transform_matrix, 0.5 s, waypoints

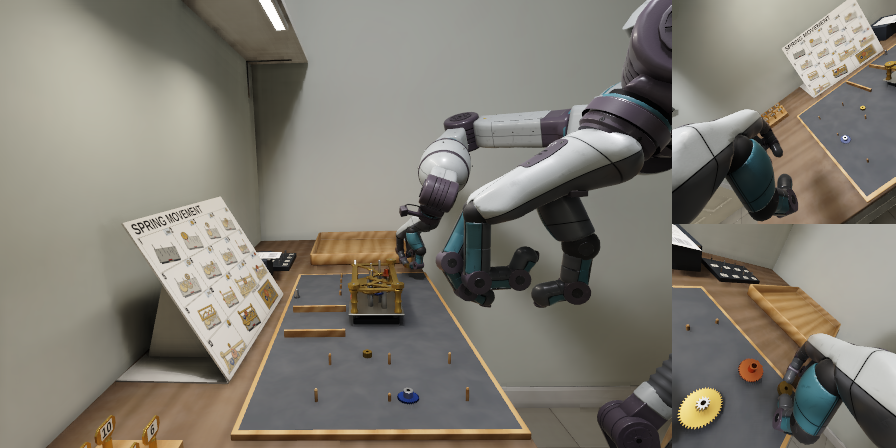R 616 -293 35, -1 0 -100, 32 -95 -1, 9, tips 24 38 133, 27 77 135, 9 56 78. L 636 473 209, 0 0 -100, -100 9 0, 19, tips 25 -31 133, 25 -85 136, 9 -55 92. Base. Camera 794 851 357, 3 -99 -16, -100 -2 -3
right matrix: 0.947 0.321 -0.012 0.616 0.322 -0.947 0.004 -0.293 -0.010 -0.007 -1.000 0.035; gripper: 0.009; thumb: 0.024 0.038 0.133; index: 0.027 0.077 0.135; middle: 0.009 0.056 0.078
left matrix: -0.091 -0.996 0.001 0.636 -0.996 0.091 0.002 0.473 -0.002 0.000 -1.000 0.209; gripper: 0.019; thumb: 0.025 -0.031 0.133; index: 0.025 -0.085 0.136; middle: 0.009 -0.055 0.092
base: 0.000 0.000 0.000

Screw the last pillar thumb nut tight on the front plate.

right matrix: 0.639 0.767 -0.067 0.678 0.768 -0.641 -0.018 -0.249 -0.056 -0.040 -0.998 0.078; gripper: 0.000; thumb: 0.024 0.043 0.131; index: 0.028 0.071 0.133
left gripper: 0.018; thumb: 0.024 -0.031 0.133; index: 0.025 -0.085 0.135; middle: 0.009 -0.054 0.092
